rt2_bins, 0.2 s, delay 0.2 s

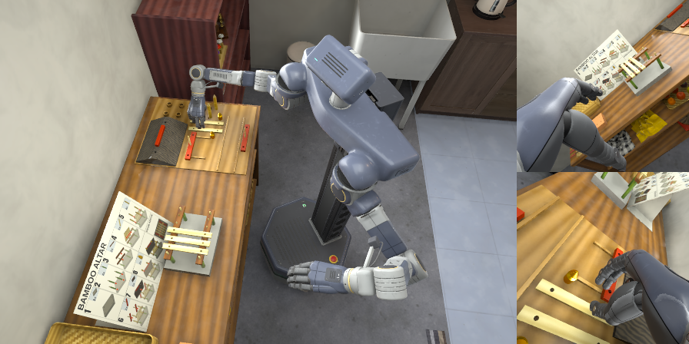R 379 -510 82, 0 1 -100, 50 86 1, 26, tips 15 26 125, 23 67 125, 6 67 125, -10 41 66, -21 39 60. L 312 408 395, 19 -15 -97, -77 60 -24, 96, tips 15 12 123, 21 -106 124, 4 -106 125, -13 -107 122, -28 -104 102. Base. Camera 550 594 1374, -20 -49 -85, -92 38 0

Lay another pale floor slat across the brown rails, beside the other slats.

0 127 128 125 128 128 128 187 128 128 128 128 128 128 128 128 128 128 128 128 128 128 128 128 128 128 128 128 128 0 128 128 128 128 128 128 128 128 128 128 128 128 128 128 128 128 128 128
